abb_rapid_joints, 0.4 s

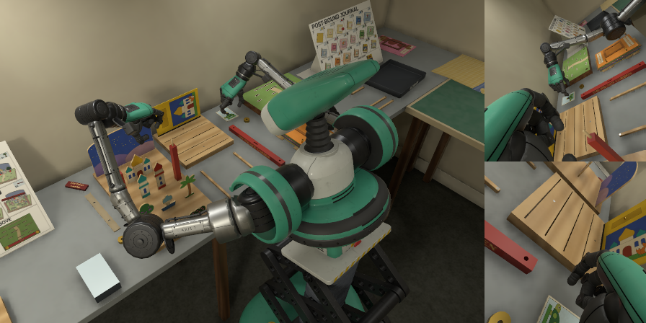R joints 80 22 -30 63 74 -96 -66, 659 -150 51, 11 0 -99, 2 100 0, 39, tips 15 10 115, 15 84 116, 6 44 75, -10 40 66, -21 39 60. L joints 77 58 -11 93 116 -104 -34, 480 287 266, 6 -26 -96, -23 94 -27, 17, tips 17 -24 107, 17 -69 108, 6 -43 74, -10 -41 66, -21 -39 60. Torso joints 129. Base. Camera -374 664 992, 56 -47 -68, -65 -76 0
T_ROB_R: MoveAbsJ [79.6,21.7,-29.5,62.6,74.1,-96.0,-66.2], vmax, fine, tool0;
T_ROB_R: g_MoveTo 39.0;
T_ROB_R: Set_thumb [14.8,9.9,115.0];
T_ROB_R: Set_index [15.1,84.0,116.5];
T_ROB_R: Set_middle [5.8,43.9,74.6];
T_ROB_R: Set_ring [-10.0,40.1,65.8];
T_ROB_R: Set_little [-21.0,38.9,59.6];
T_ROB_L: MoveAbsJ [76.8,57.6,-11.3,93.3,115.6,-104.1,-34.5], vmax, fine, tool0;
T_ROB_L: g_MoveTo 17.1;
T_ROB_L: Set_thumb [16.8,-24.2,106.6];
T_ROB_L: Set_index [16.9,-69.2,107.8];
T_ROB_L: Set_middle [6.4,-43.4,73.7];
T_ROB_L: Set_ring [-9.9,-40.6,66.3];
T_ROB_L: Set_little [-21.1,-38.7,59.8];
Set_torso [128.7];
Set_base [0.0,0.0,0.0];

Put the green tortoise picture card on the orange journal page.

T_ROB_R: MoveAbsJ [87.6,16.3,-31.3,45.1,72.0,-93.6,-74.2], vmax, fine, tool0;
T_ROB_R: g_MoveTo 39.3;
T_ROB_R: Set_thumb [14.9,9.7,114.9];
T_ROB_R: Set_index [15.1,84.1,117.0];
T_ROB_R: Set_middle [6.2,44.2,74.9];
T_ROB_R: Set_ring [-10.1,40.1,65.2];
T_ROB_R: Set_little [-20.7,39.7,58.8];
T_ROB_L: g_MoveTo 17.3;
T_ROB_L: Set_middle [6.4,-43.1,73.3];
T_ROB_L: Set_ring [-9.9,-40.7,65.7];
T_ROB_L: Set_little [-20.8,-38.7,59.8];
